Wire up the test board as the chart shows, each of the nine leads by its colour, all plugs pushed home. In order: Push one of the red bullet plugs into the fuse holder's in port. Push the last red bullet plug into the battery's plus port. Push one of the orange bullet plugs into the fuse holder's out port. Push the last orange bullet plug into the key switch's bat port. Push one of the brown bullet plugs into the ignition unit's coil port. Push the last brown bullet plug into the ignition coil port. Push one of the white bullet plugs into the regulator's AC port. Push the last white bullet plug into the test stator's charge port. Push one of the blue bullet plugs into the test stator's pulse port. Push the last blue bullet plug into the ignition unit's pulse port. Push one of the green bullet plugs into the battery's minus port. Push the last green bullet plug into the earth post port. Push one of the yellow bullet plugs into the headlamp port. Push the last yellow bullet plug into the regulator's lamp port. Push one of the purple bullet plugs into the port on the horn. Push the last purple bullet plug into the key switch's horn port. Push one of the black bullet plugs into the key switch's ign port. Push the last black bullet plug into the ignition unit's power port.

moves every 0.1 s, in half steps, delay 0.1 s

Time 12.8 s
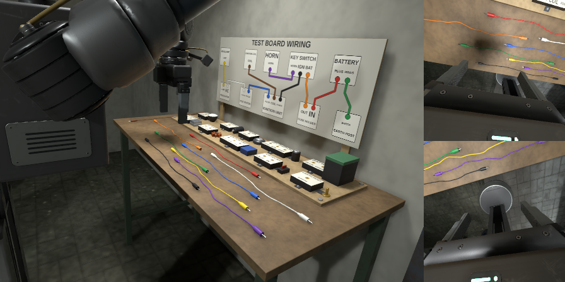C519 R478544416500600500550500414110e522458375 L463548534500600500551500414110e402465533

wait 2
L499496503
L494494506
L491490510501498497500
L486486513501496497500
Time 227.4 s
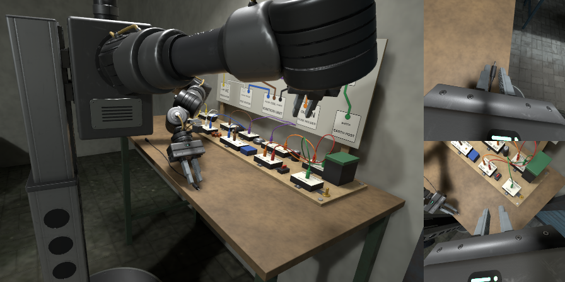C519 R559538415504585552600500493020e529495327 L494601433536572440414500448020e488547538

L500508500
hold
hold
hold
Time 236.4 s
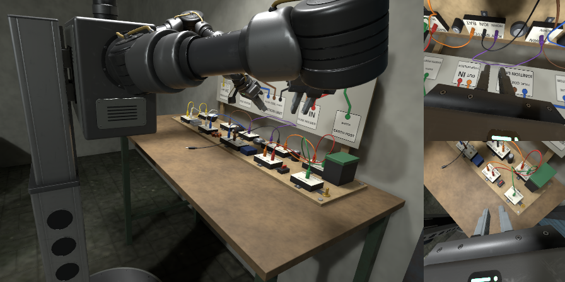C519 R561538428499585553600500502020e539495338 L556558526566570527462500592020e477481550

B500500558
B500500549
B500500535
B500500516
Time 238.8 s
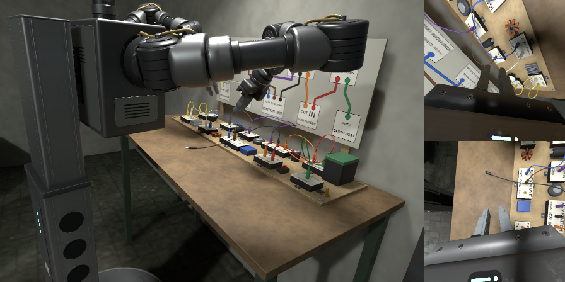C519 R527553485461585535567500574020e567495403 L508552562545583531413535534020e429473577

R403544580501442502500 L419484530452448495500
R404546577500442500500 L419484530452448495500
R408554571502442499500 L421482529452448495500
R413564568502444499500 L419482530452448495500
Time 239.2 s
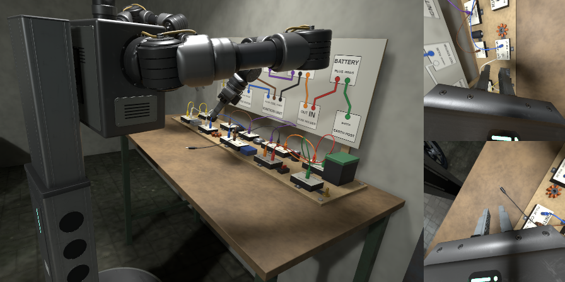C519 R503564503449585512524501597020e562498437 L489548569540590515412543480020e408475586

R428580556502452499500e434526624 L419484530452448495500
R447590541500462500500e439534599 L421484529452448495500
R469584526500478500500e461540564 L421482527452446495500
R485564511 L422482526454448495500
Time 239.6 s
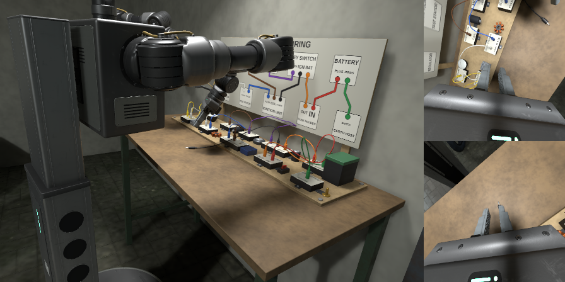C519 R489578514447585495491500600020e548504464 L474545575541591501427533440020e384481592

R497542503502500499500 L422482526456450496500
R501526497 L421484527456452496500
R502512499 L427484527469466496500
R500508500 L434488525482482498500
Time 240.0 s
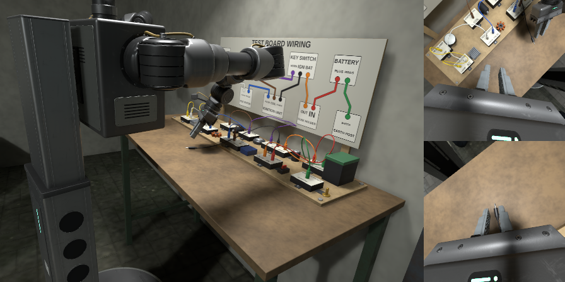C519 R485591517448585491484500599020e545510468 L455541581548587486461507408020e361490591

L462492513494492500500
L489498504498498501500
L502500499
hold
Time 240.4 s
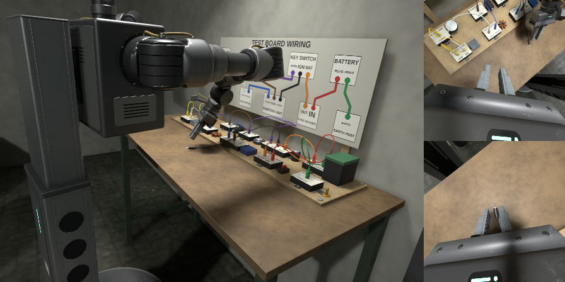C519 R485592517448585492484500599020e545511468 L446539584551584484470500405020e351494588

hold
hold
hold
R499498498
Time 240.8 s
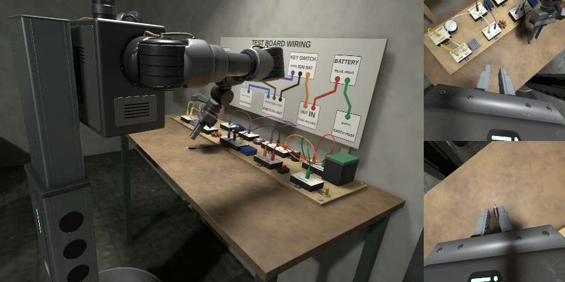C519 R485592517448585492484500599020e545511468 L446539584551585484469500405020e351494588

hold
hold
hold
R500520500
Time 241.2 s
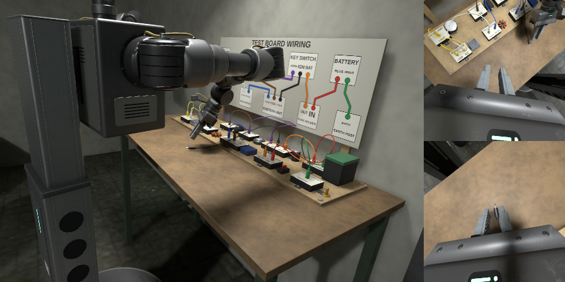C519 R485592517448585492484500599020e545511467 L446539584551585484469500405020e351494588

R501540497
R501544497
R502538499
R500528500
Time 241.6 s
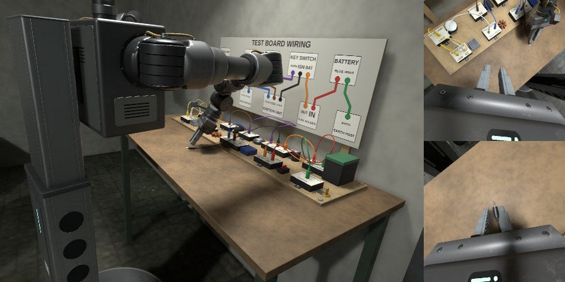C519 R485598516448585492484500599020e545515468 L446539584551585484469500405020e351494588

R497522499
R500512500
R500506500
hold
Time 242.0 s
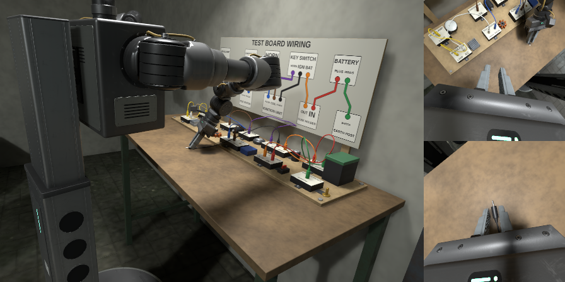C519 R485603516448585492484500599020e544518469 L446539584551585484469500405020e351494588

R500502500
hold
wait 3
R501500497
hold
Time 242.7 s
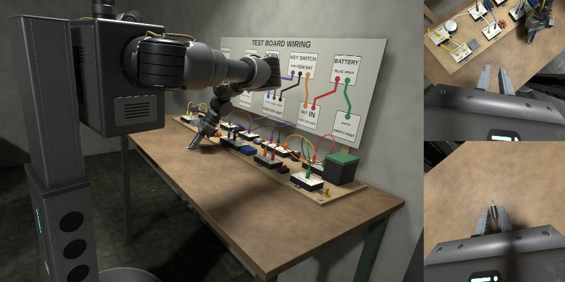C519 R485603517448585492484500599020e544519469 L446539584551585484469500405020e351494588

hold
hold
R500500500500500500480
hold
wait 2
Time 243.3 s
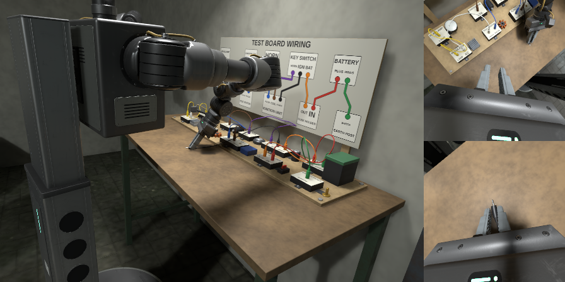C519 R485603516448585492484500599012e544519468 L446539584551585484469500405020e351494588

hold
hold
R500468500
R502436499504498494500
R510418499517488475500
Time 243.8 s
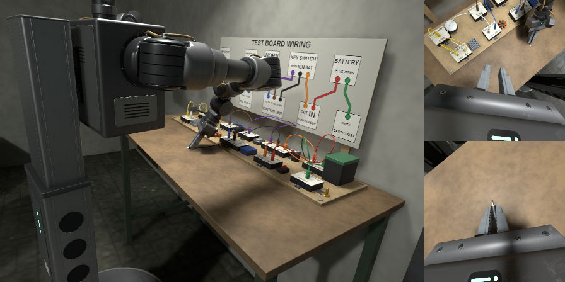C519 R485601516448585492484500599010e544517468 L446539584551585484469500405020e351494588

R520418497528478459500e497390497
R536424500533472449500 Le497492497
R549440500534470446500
R562460502537470447500
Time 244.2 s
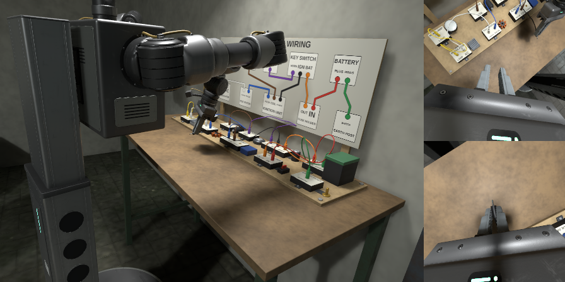C519 R489586516467594501473490596010e544497467 L446539584551585484469500405020e351493588

R573474503537470447500
R578484501536472445500
R579488503536472445500
R580490504538472445500
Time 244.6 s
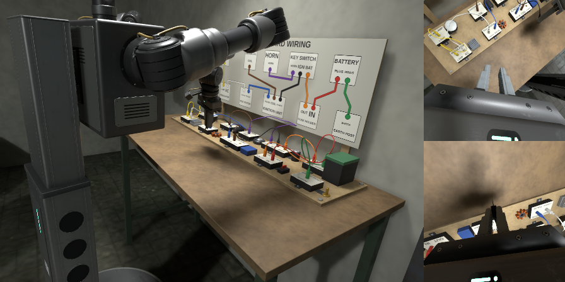C519 R502578517502597524447481583010e543484464 L446539584551585484469500405020e351493588

R580492506539472447500
R580492504537470447500e517520488
R578494505535472448500e529536480
R564500501529478461500e538548468
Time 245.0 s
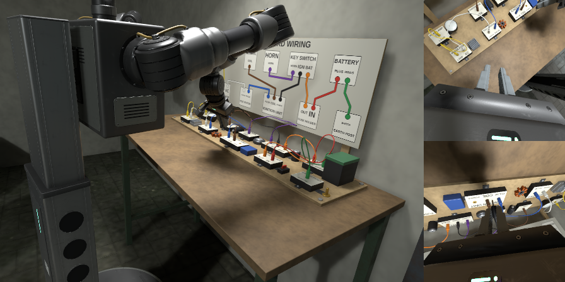C519 R521576518531577556422487561010e545485462 L446539584551585484469500405020e351493588

R551508500520486472500e548560450
R542514498516488480500e560566427
R537516498513490483500e564578402
R530528496509494489500e554580403
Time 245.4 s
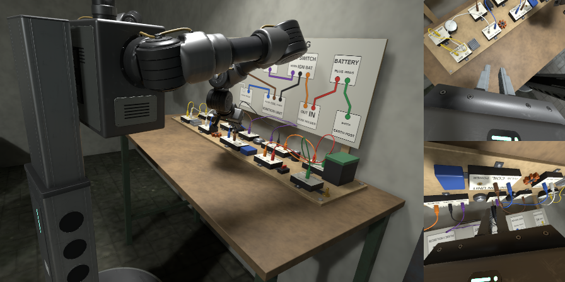C519 R531576519538560570414496550010e555496452 L446539584551585484469500405020e351493588

R522540497e539576421
R510534499e519556449
R501520502502500499500
R497512503
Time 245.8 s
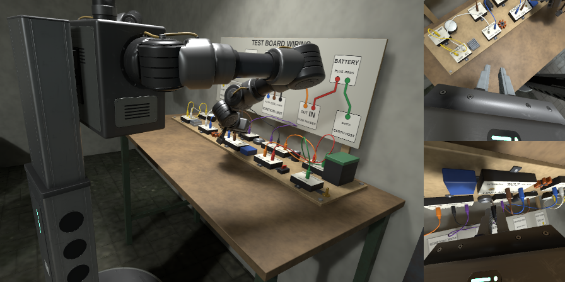C519 R538584518540553574412500547010e563510437 L447539584551585484469500405020e351493588

R496508501
hold
hold
hold
